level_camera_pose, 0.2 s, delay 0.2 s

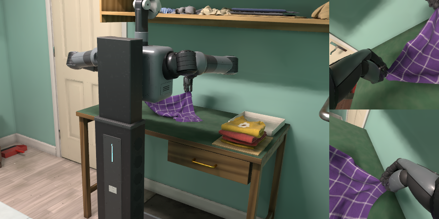R 160 491 2068, 0 100 1, -15 -1 99, 0, tips 15 50 120, 24 55 124, 6 56 124, -13 51 121. L -122 504 2033, -1 100 0, -18 0 -98, 0, tips 16 -48 120, 24 -57 124, 6 -56 124, -13 -52 121. Base. Camera 637, 1 29 96, 100 -3 0
R540623767500600501485499599000t500500500i500500500m500500500r500500500 L469626758499600500482500402000t500500500i500500500m500500500r500500500 B500500500

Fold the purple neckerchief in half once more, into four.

R546621758500600501497499600000t505518491i499486494m500492496 L474622758499600501476500403000t504482491i499517493m500508497r500499500
